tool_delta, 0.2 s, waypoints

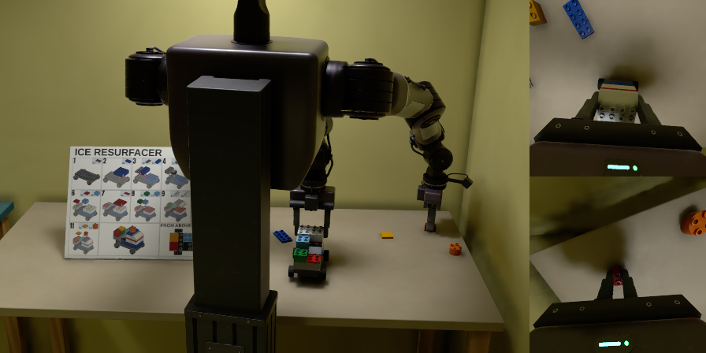R 479 832 1756, 0 100 0, -29 0 -96, 15. L 122 761 1565, 0 100 0, 99 0 -15, 63. Base. Camera 852, 0 36 93, 100 0 0

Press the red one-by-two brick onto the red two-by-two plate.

R500500500500500500485 L500499507500500500487 B500500500
